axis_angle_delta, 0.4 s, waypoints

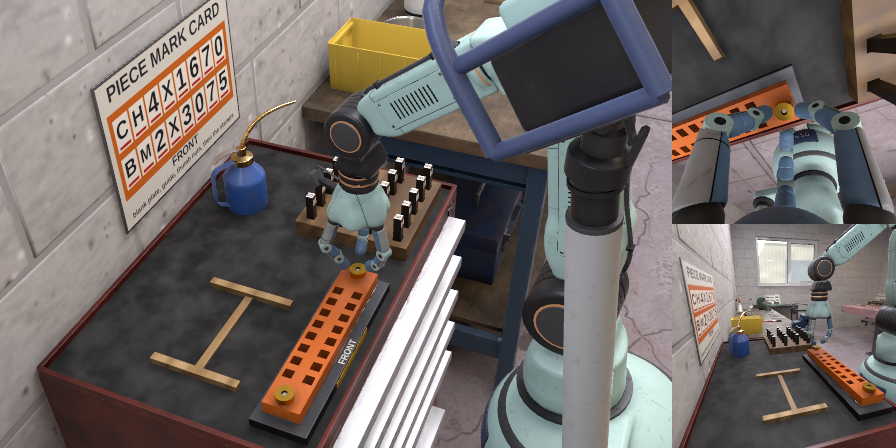R 307 -32 86, 0 0 -100, -78 -63 0, 30, tips 0 -24 146, 23 9 147, -16 13 146. Base. Camera -55 838 933, 32 -70 -64, -92 -40 -2

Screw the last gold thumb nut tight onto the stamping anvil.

position: 0.0 0.0 0.4; rotation: 0.48 0.88 -0.05 0.3; gripper: 3.3; thumb: 0.0 -0.1 0.0; index: -0.1 0.3 0.0; middle: -0.5 -0.1 0.1
base: 0.0 0.0 0.0
